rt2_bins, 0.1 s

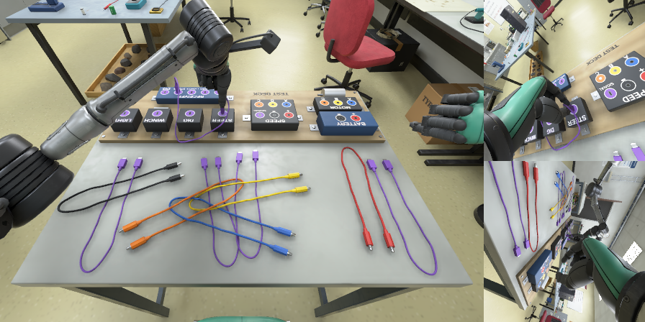R 474 -345 133, 80 21 -56, -26 97 0, 12, tips 15 27 124, 15 66 125, 7 43 74, -10 40 66, -21 39 60. L 617 48 85, 1 1 -100, -99 -10 -1, 0, tips 15 -39 124, 18 -53 125, 7 -45 63, -10 -42 57, -22 -42 51. Base. Head 0 40. Camera 160 0 400, 64 0 -77, 0 -100 0

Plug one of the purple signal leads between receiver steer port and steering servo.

0 128 128 128 128 128 128 222 128 128 128 128 128 128 128 128 128 128 128 128 128 128 128 128 128 126 128 128 128 254 128 128 128 128 128 128 128 128 128 128 128 128 128 128 128 128 128 128 128 128
